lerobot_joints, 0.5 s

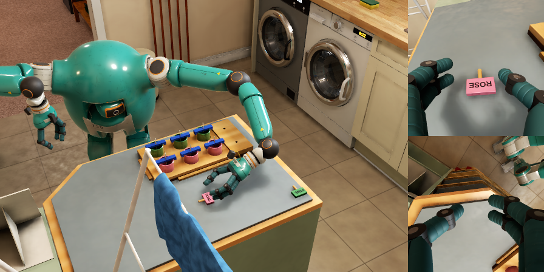R joints 139 79 -83 126 121 -87 -74, 379 -154 149, -6 6 -100, -86 50 9, 31, tips 0 -25 146, 12 24 147, -12 23 147. L joints 90 91 -80 64 -4 72 155, 591 383 66, 29 -86 -41, -95 -24 -18, 58, tips 0 38 145, 12 -37 146, -12 -37 147. Torso joints 341. Base. Camera 1636 279 1120, -78 6 -62, 9 100 -2
{"right_j1.pos": 139.3, "right_j2.pos": 79.5, "right_j3.pos": -83.3, "right_j4.pos": 126.3, "right_j5.pos": 120.7, "right_j6.pos": -86.6, "right_j7.pos": -73.9, "right_grip.pos": 25, "right_thumb_x.pos": 0.0, "right_thumb_y.pos": -24.8, "right_thumb_z.pos": 145.6, "right_index_x.pos": 11.5, "right_index_y.pos": 23.8, "right_index_z.pos": 146.5, "right_middle_x.pos": -11.5, "right_middle_y.pos": 23.5, "right_middle_z.pos": 146.8, "left_j1.pos": 89.6, "left_j2.pos": 90.7, "left_j3.pos": -80.2, "left_j4.pos": 64.5, "left_j5.pos": -3.6, "left_j6.pos": 71.8, "left_j7.pos": 155.4, "left_grip.pos": 46, "left_thumb_x.pos": 0.0, "left_thumb_y.pos": 38.0, "left_thumb_z.pos": 145.5, "left_index_x.pos": 11.5, "left_index_y.pos": -37.4, "left_index_z.pos": 146.3, "left_middle_x.pos": -11.5, "left_middle_y.pos": -37.1, "left_middle_z.pos": 146.6, "t1.pos": 341.0, "forward.pos": 0.0, "left.pos": 0.0, "turn_left.pos": 0.0}

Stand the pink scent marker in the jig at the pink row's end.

{"right_j1.pos": 139.3, "right_j2.pos": 79.4, "right_j3.pos": -83.3, "right_j4.pos": 126.3, "right_j5.pos": 120.7, "right_j6.pos": -86.6, "right_j7.pos": -74.0, "right_grip.pos": 25, "right_thumb_x.pos": 0.0, "right_thumb_y.pos": -25.4, "right_thumb_z.pos": 145.8, "right_index_x.pos": 11.5, "right_index_y.pos": 24.0, "right_index_z.pos": 146.5, "right_middle_x.pos": -11.5, "right_middle_y.pos": 23.7, "right_middle_z.pos": 146.7, "left_j1.pos": 87.4, "left_j2.pos": 89.0, "left_j3.pos": -80.3, "left_j4.pos": 63.1, "left_j5.pos": -3.0, "left_j6.pos": 72.0, "left_j7.pos": 152.7, "left_grip.pos": 46, "left_thumb_x.pos": 0.0, "left_thumb_y.pos": 38.0, "left_thumb_z.pos": 145.4, "left_index_x.pos": 11.5, "left_index_y.pos": -37.1, "left_index_z.pos": 146.3, "left_middle_x.pos": -11.5, "left_middle_y.pos": -37.7, "left_middle_z.pos": 147.0, "t1.pos": 341.0, "forward.pos": 0.0, "left.pos": 0.0, "turn_left.pos": 0.0}
